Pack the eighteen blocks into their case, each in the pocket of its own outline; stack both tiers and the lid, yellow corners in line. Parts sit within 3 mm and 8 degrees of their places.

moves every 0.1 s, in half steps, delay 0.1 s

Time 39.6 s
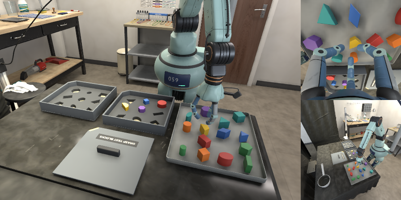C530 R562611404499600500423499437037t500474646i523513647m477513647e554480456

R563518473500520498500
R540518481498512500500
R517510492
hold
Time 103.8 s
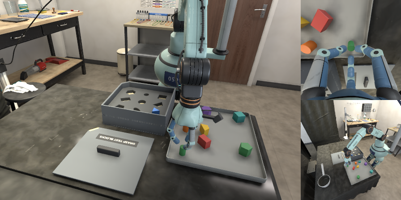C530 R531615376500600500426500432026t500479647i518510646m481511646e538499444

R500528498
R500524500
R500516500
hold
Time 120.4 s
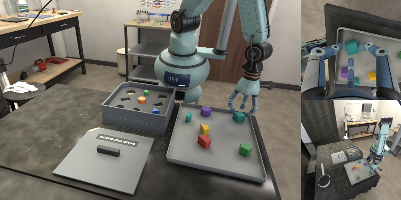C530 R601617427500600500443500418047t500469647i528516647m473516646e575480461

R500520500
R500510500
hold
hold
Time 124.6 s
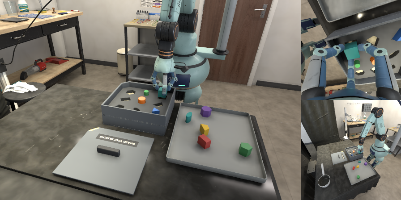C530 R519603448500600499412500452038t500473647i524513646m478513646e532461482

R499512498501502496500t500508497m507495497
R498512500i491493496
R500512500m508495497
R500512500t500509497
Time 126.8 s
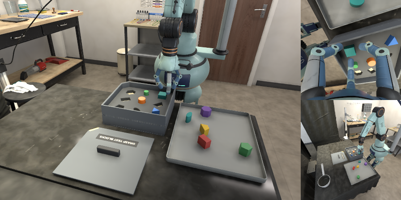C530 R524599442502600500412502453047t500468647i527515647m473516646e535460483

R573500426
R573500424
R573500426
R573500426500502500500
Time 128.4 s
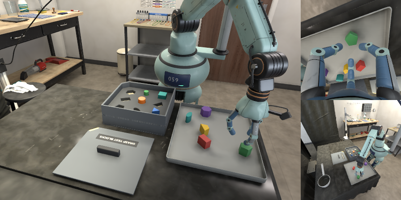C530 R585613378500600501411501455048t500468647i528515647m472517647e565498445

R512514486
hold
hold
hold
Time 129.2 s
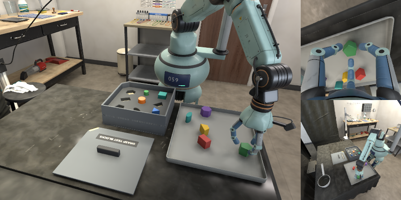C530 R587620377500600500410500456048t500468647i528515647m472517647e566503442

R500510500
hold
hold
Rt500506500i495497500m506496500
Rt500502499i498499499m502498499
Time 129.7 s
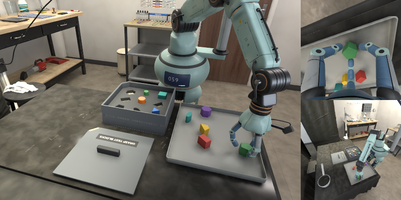C530 R587621377500600500410500456048t500468647i528515647m472517647e566504442

Rt500505499i493497498m507496498
Rt500505500i496498500m505497500
Rt500504501m503498501
Rt500504501i498499501m503498501
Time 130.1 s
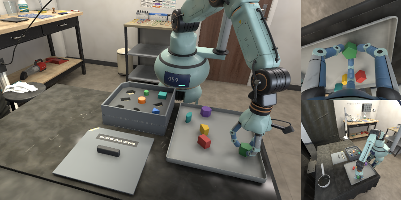C530 R587621377500600500410500456035t500474646i522513646m478513646e566504442

R500502500t500502499i498499499m503499499
Rt500505497i494496497m507496496
Rt500509496i489493495m512493494
Ri489493495
R500498500
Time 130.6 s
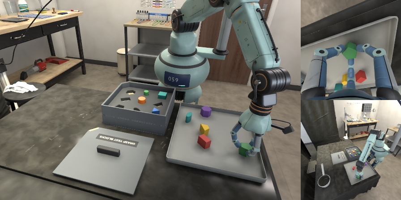C530 R587621377500600500410500456032t500476646i521512646m480512646e566504442

R498486501
R491470502500498500500
R470448511500494500500
R449432520500488500500
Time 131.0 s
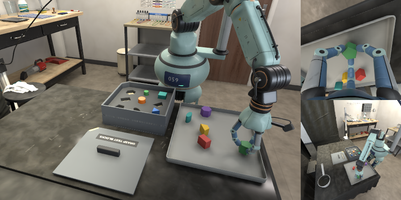C530 R585617377500600500411500455032t500476646i521512646m480512646e564499444

R430430530500484500500
R419434533502482500500
R412438535502480500500
R410444537502480500500
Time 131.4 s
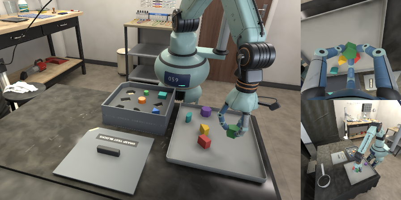C530 R569602384501600500417501444032t500476646i521512646m480512646e554484453

R406456538502480500500
R401472541501478502500
R396488542500478502500
R394496543500476500500i489495495m510492495
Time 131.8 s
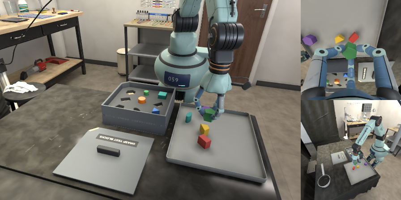C530 R548593392501600500427500431032t500476646i521512646m480512646e544475461

R396500542502476500500
R398500542501478502500
R398500542501478502500
R394500543502476500500t500509496i491494496
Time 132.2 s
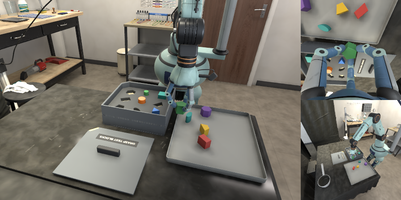C530 R528593401501600500439500421032t500475646i520512645m479511646e537472465

R396500542500478500500
R396500542500478502500
R396500544501476502500
R396500542501476502500
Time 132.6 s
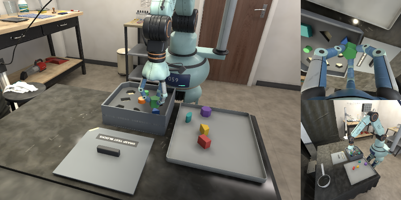C530 R505593410501600500453500412032t500475646i520512645m479511646e527471469

R394504543501476502500
R398512542501478502500
R417528534500482500500
R436544525500486500500
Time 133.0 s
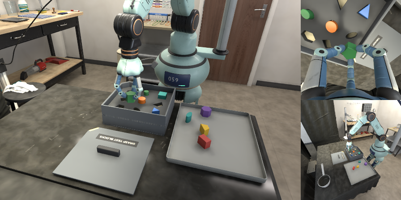C530 R482595420501600500470501405032t500475646i520512645m479511646e518472472

R463542515501492502500
R486530507501496502500
R498514501
R498504500
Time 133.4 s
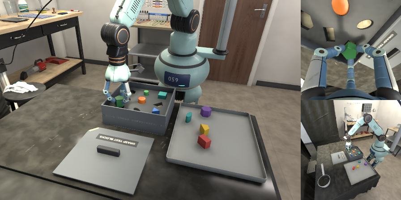C530 R473603424501600501477501403032t500475646i520512645m479511646e511477470

hold
R500500500
hold
R500504498
R499508498500502498500
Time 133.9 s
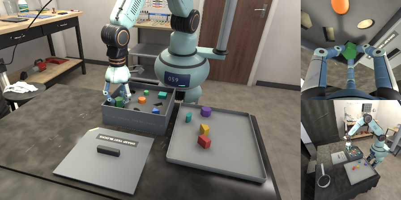C530 R473604423501600501477501403032t500475646i520512645m479511646e511478470

R498512500
R498512500
R500510500
R500512500
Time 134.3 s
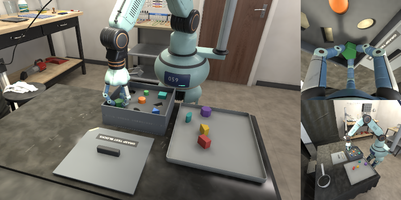C530 R473606423502600501476501403032t500475646i520511645m480511646e510479468

R500512500
R500512500
R500510500
hold
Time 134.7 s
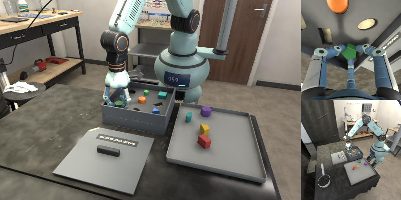C530 R473609423502600501476501403032t500475646i520511645m480511646e509481467

hold
R500500500t500508497i492495497m509495496
R500502498t500503499i497498499m504498499
Rt500499500i501500500m499500500
R500498500t500497500i502502500m497501500
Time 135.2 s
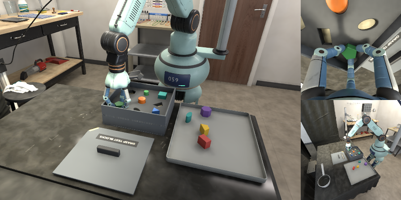C530 R473609423502600501476501403033t500474646i521511646m479512646e509481467

R500486500t500496500i503502500m497502500
R500472500
R504460501i502501500m498502500
R512454503i502501500m498502500
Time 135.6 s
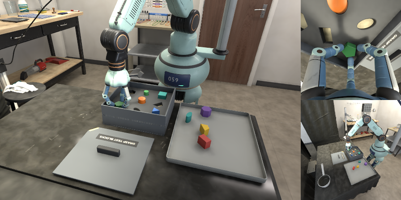C530 R473606423502600501476501403039t500471646i523513646m476513646e510479468

R534470505i502502500m498501500
R560488507i502501501m498501501
R586496512500502500500t500499501i502501501
R602500514t500499500
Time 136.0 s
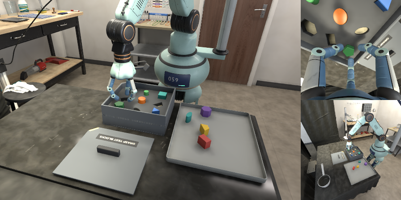C530 R480599424501600501476501403043t500470646i525515646m474515646e515473472

R610500516500502500500
R612500514
R612500514
R610500516499502498500
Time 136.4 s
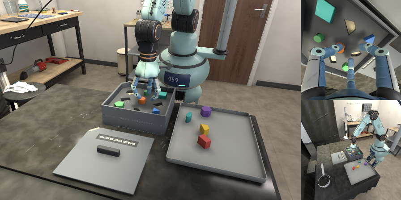C530 R504599427500600501475501403045t500469646i526515647m473515647e526467474

R611500516
R612500514500502500500
R610504514
R610510516500502498500
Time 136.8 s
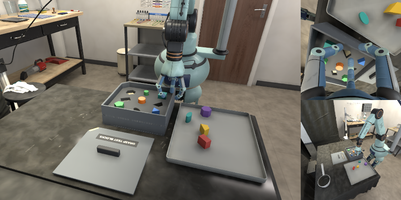C530 R528599431500600500473500404045t500469646i526515647m473515647e537463477

R606524515
R604540514
R598554513
R586558510499502498500
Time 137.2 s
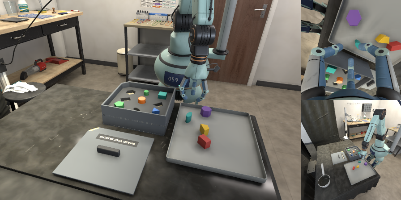C530 R554606434499600500472500404045t500469646i526515647m473515647e549466471

R566548509
R544532505
R522518502
hold
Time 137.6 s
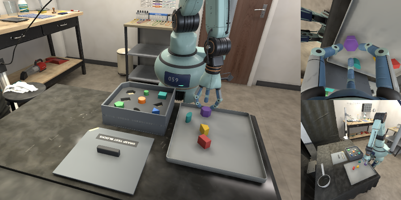C530 R567615436500600500472500404045t500469646i526515647m473515647e555471465

hold
hold
R500516500
R500530500
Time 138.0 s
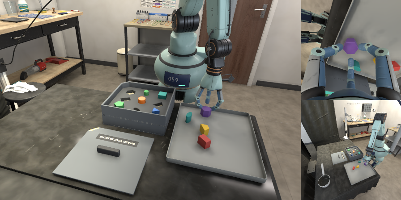C530 R567615436500600500472500404045t500469646i526515647m473515647e555471465

R500528500
R500520500500498500500
hold
hold
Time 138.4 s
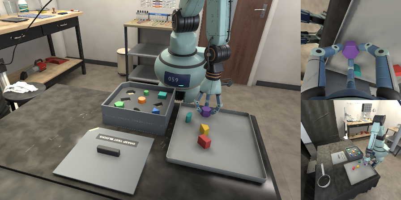C530 R567621436500600500472500404045t500469646i526515647m473515647e556475461

R500500500
hold
Rt500504500i496498500m505497500
hold
Rt500504500i496498500m505497499
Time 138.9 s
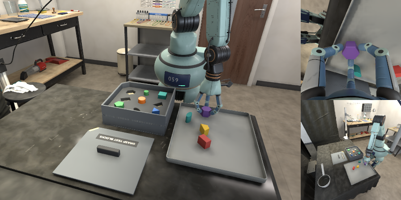C530 R567621436500600500472500404041t500471646i525514647m475514647e556475461

Rt500504500i496498500m504498499
Rt500501500i497499499
Rt500505498i493496497m508495497
Rt500508497i488493495m513493495
Rt500509496i488493494m514492494
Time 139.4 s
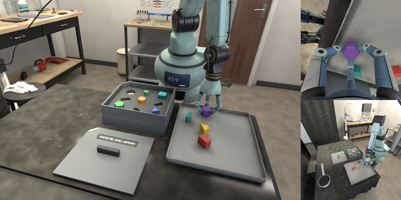C530 R567621436500600500472500404036t500473646i522513646m478512647e556475461

R500498500i488493495
R498488500m512493495
R494474500t500509497
R476454506500496500500
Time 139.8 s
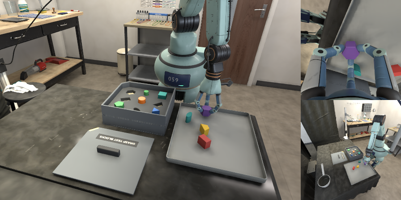C530 R566618436500600500472500404035t500474646i522512646m479512647e555473463

R456440511500492500500
R436436517500488500500
R423440519500486500500
R416442520501486502500
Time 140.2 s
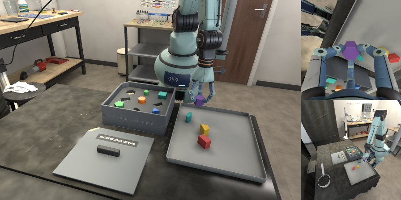C530 R553605439501600499481499402035t500474646i522512646m479512647e547463476

R415446519501486502500
R410452522501484502500
R405462523501482502500
R403480525501482502500
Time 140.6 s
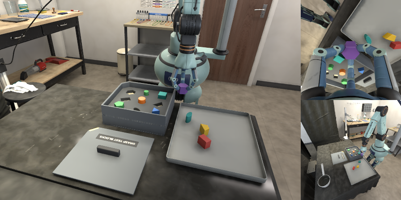C530 R537595443501600499491499400035t500474646i522512646m479512647e541457486

R398492526500482502500
R397500525501482502500
R397502525501482502500
R398502526501482502500
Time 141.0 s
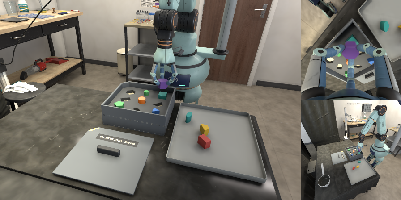C530 R515593449501600499505499400035t500474646i522512646m479512647e535456491

R397502525501482502500
R397506525501482502500
R401516524501484502500
R418532520501486502500
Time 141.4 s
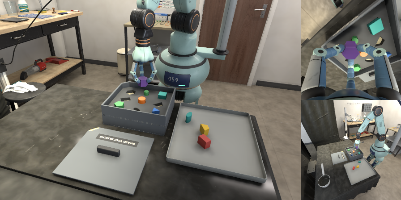C530 R490595455502600499519499402035t500474646i522512646m479512647e524459489

R441546514501490502500
R465542508
R484528504500498502500
R498514501
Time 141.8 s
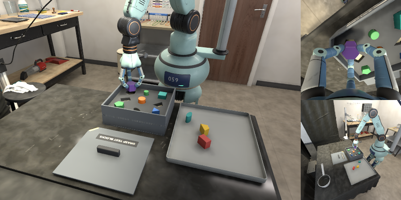C530 R482603457501600500524499403035t500474646i522512646m479512647e515465485

hold
R500500500
hold
R500500500
R498504500500498498500
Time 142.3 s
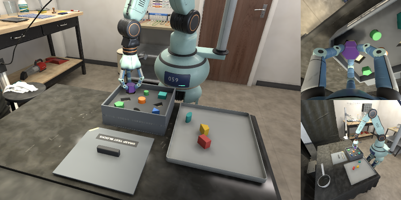C530 R482604457501600499524499403035t500474646i522512646m479512647e515465485

R497506497
R497508497500498498500
R500510500
R500510500
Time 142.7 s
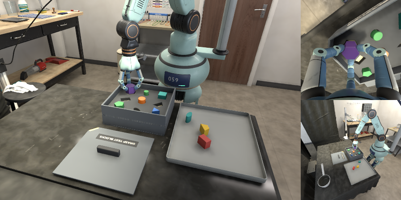C530 R481605457502600500526499403035t500474646i522512646m479512647e513466483

R500510500
R500510500
R500510500t500506498i493496497m508495496
R500510500
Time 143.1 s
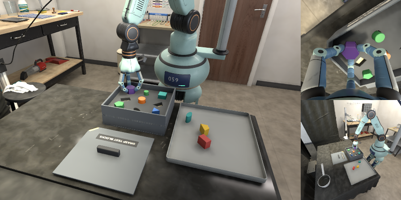C530 R481607457502600500526499403035t500474646i522512646m479512647e512467482

R500508500
R500506500i492496497
hold
hold
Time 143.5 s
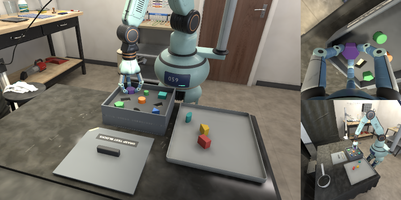C530 R482609457502600500526499403035t500473646i522513646m478512646e511469481

hold
Rt500503499i496498499m504497499
R498502500t500499500i500499500m501500500
Rt500498500i502501500m498501500
R500498500t500496500i503502500m496502500
R500486500
